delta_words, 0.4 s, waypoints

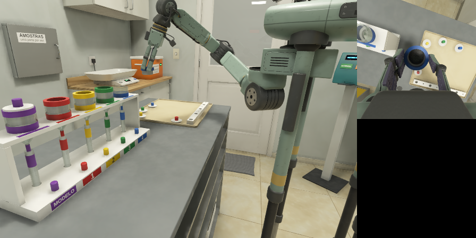R -133 72 950, -33 94 2, 4 -1 100, 57. Base. Camera 343, 1 32 95, 100 -2 0

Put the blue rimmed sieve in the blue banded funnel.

R left 68 up 7 near 152 ccw 14 close 6 B500500500
